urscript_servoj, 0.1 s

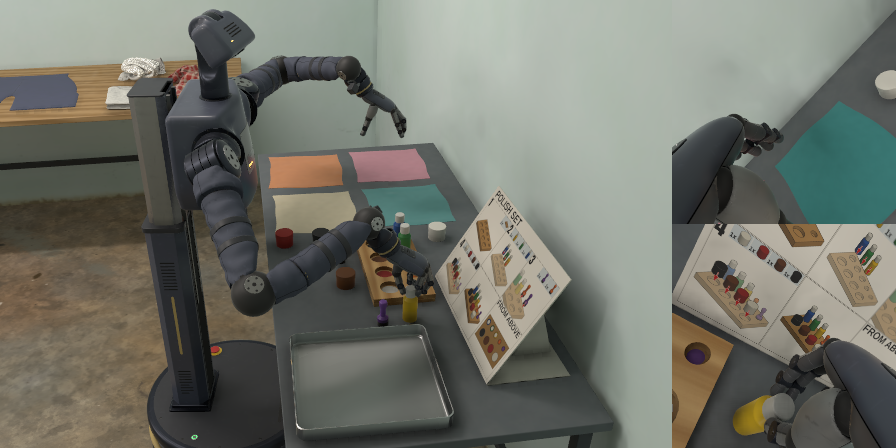R joints 29 55 -33 115 39 -75 41, 530 -293 88, 0 0 -100, 100 0 0, 19, tips 15 30 124, 24 63 126, 6 64 125, -10 41 59, -22 40 53. L joints 74 76 -61 124 69 -75 43, 489 310 242, 0 0 -100, -100 8 0, 96, tips 15 12 123, 21 -106 124, 4 -106 125, -13 -107 122, -28 -104 102. Torso joints 666. Base. Camera 370 -1658 1070, -1 86 -50, 100 1 -1
servoj([0.5123, 0.9632, -0.5753, 2.0021, 0.6890, -1.3029, 0.7087]) # right
rq_move(205) # right
set_thumb([0.015, 0.030, 0.124]) # right
set_index([0.024, 0.063, 0.126]) # right
set_middle([0.006, 0.064, 0.125]) # right
set_ring([-0.010, 0.041, 0.059]) # right
set_little([-0.022, 0.040, 0.053]) # right
servoj([1.2836, 1.3257, -1.0692, 2.1571, 1.2055, -1.3130, 0.7452]) # left
rq_move(0) # left
set_thumb([0.015, 0.012, 0.123]) # left
set_index([0.021, -0.106, 0.124]) # left
set_middle([0.004, -0.106, 0.125]) # left
set_ring([-0.013, -0.107, 0.122]) # left
set_little([-0.028, -0.104, 0.102]) # left
set_torso([0.666])
set_base([0.000, 0.000, 0.0000])

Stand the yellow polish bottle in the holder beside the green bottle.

servoj([0.5235, 0.9649, -0.5713, 2.0079, 0.6993, -1.3174, 0.7075]) # right
rq_move(245) # right
set_thumb([0.016, 0.041, 0.121]) # right
set_index([0.023, 0.057, 0.124]) # right
set_middle([0.006, 0.059, 0.123]) # right
set_ring([-0.010, 0.041, 0.057]) # right
set_little([-0.021, 0.041, 0.052]) # right
set_base([0.000, 0.000, -0.0001])
